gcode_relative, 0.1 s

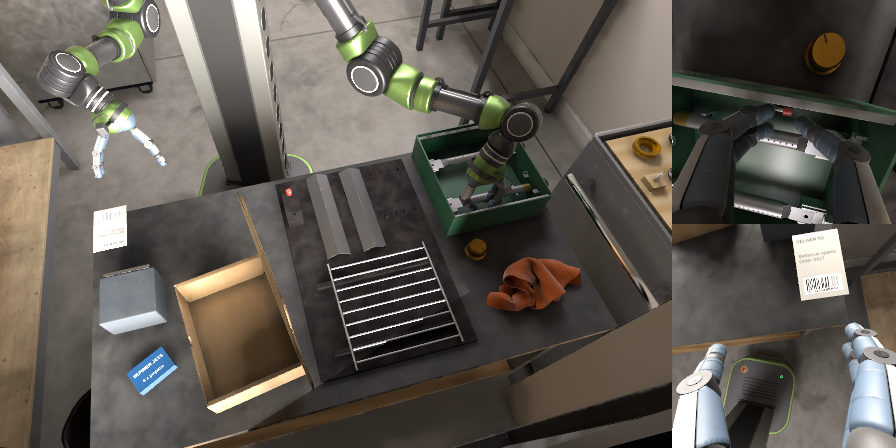R 373 -142 134, 48 13 -87, 26 -97 0, 126, tips 0 -75 146, 12 74 147, -12 74 147. L 402 717 77, 13 18 -97, 37 -92 -12, 22, tips 0 20 145, 12 -19 147, -12 -19 147. Base. Camera 1009 386 982, -50 -2 -86, -5 100 0

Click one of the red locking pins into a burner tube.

T2 G91 G1 X0.1 Y0.1 Z-6.4 A-1.2 B0.3 C-0.1 S22.1
